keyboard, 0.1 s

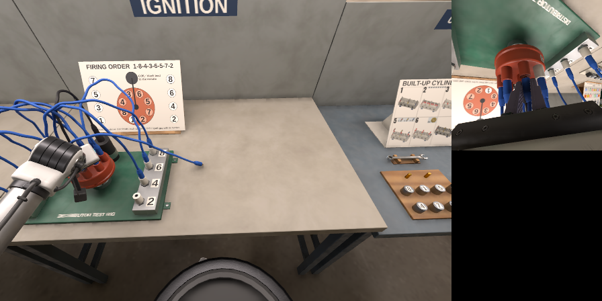R -427 466 371, -44 75 49, -74 0 -67, 15. Base. Head -2 47. Camera 634, 0 73 68, 100 0 0

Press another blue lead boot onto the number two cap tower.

> f3 x15
